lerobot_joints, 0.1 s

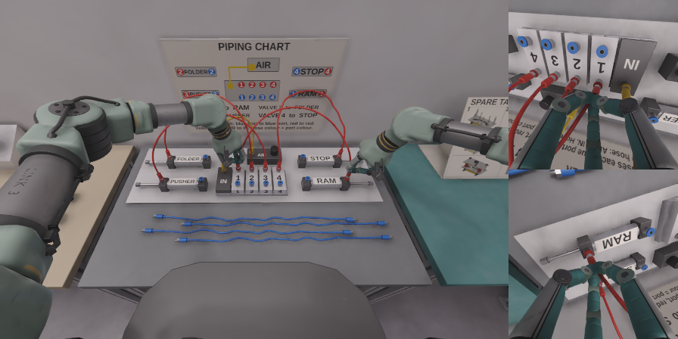R joints 85 54 -106 85 111 -64 2, 566 -335 114, 19 20 -96, 68 68 28, 0, tips 0 -2 145, 7 5 148, -7 5 147. L joints 85 20 -104 73 108 -67 18, 611 61 113, 15 -22 -96, -56 79 -27, 0, tips 0 4 143, 7 -2 147, -6 -3 147. Torso joints 460. Base. Head 0 50. Camera 102 -1 672, 64 0 -77, 0 -100 0
{"right_j1.pos": 85.4, "right_j2.pos": 53.6, "right_j3.pos": -106.0, "right_j4.pos": 84.9, "right_j5.pos": 110.8, "right_j6.pos": -63.8, "right_j7.pos": 1.8, "right_grip.pos": 0, "right_thumb_x.pos": 0.0, "right_thumb_y.pos": -1.6, "right_thumb_z.pos": 145.1, "right_index_x.pos": 7.0, "right_index_y.pos": 4.6, "right_index_z.pos": 147.6, "right_middle_x.pos": -6.7, "right_middle_y.pos": 4.9, "right_middle_z.pos": 147.2, "left_j1.pos": 84.5, "left_j2.pos": 19.6, "left_j3.pos": -104.4, "left_j4.pos": 73.3, "left_j5.pos": 108.0, "left_j6.pos": -67.3, "left_j7.pos": 18.2, "left_grip.pos": 0, "left_thumb_x.pos": 0.0, "left_thumb_y.pos": 3.7, "left_thumb_z.pos": 142.8, "left_index_x.pos": 7.2, "left_index_y.pos": -2.2, "left_index_z.pos": 146.6, "left_middle_x.pos": -5.9, "left_middle_y.pos": -2.9, "left_middle_z.pos": 147.0, "t1.pos": 460.3, "forward.pos": 0.0, "left.pos": 0.0, "turn_left.pos": 0.0, "pan.pos": 0.0, "tilt.pos": 50.1}

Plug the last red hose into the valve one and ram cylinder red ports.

{"right_j1.pos": 84.7, "right_j2.pos": 53.2, "right_j3.pos": -106.1, "right_j4.pos": 84.0, "right_j5.pos": 110.7, "right_j6.pos": -63.7, "right_j7.pos": 1.4, "right_grip.pos": 31, "right_thumb_x.pos": 0.0, "right_thumb_y.pos": 24.0, "right_thumb_z.pos": 125.3, "right_index_x.pos": -29.1, "right_index_y.pos": -17.0, "right_index_z.pos": 111.9, "right_middle_x.pos": 28.9, "right_middle_y.pos": -16.7, "right_middle_z.pos": 112.6, "left_j1.pos": 84.3, "left_j2.pos": 19.4, "left_j3.pos": -104.5, "left_j4.pos": 72.9, "left_j5.pos": 108.0, "left_j6.pos": -67.5, "left_j7.pos": 18.0, "left_grip.pos": 27, "left_thumb_x.pos": 0.0, "left_thumb_y.pos": -16.0, "left_thumb_z.pos": 128.6, "left_index_x.pos": -27.3, "left_index_y.pos": 15.8, "left_index_z.pos": 114.6, "left_middle_x.pos": 29.3, "left_middle_y.pos": 17.2, "left_middle_z.pos": 113.1, "t1.pos": 460.1, "forward.pos": 0.0, "left.pos": 0.0, "turn_left.pos": 0.0, "pan.pos": 0.0, "tilt.pos": 50.0}
